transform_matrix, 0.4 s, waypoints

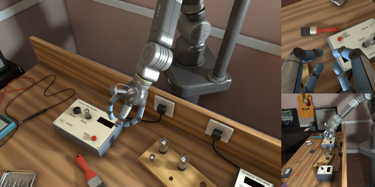R 417 364 168, 55 22 -80, -27 -86 -43, 35, tips 0 -26 147, 25 0 147, 0 25 146, -26 0 146. Camera 438 827 794, -14 -66 -74, -98 22 -1
matrix: 0.788 -0.272 0.553 0.417 -0.454 -0.863 0.222 0.364 0.417 -0.426 -0.803 0.168; gripper: 0.035; thumb: 0.000 -0.026 0.147; index: 0.025 0.000 0.147; middle: 0.000 0.025 0.146; ring: -0.026 0.000 0.146

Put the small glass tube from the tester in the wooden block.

matrix: 0.690 -0.608 0.394 0.530 -0.667 -0.745 0.018 0.248 0.283 -0.275 -0.919 0.158; gripper: 0.037; thumb: 0.000 -0.027 0.147; index: 0.027 0.000 0.147; middle: 0.000 0.027 0.147; ring: -0.027 0.000 0.147
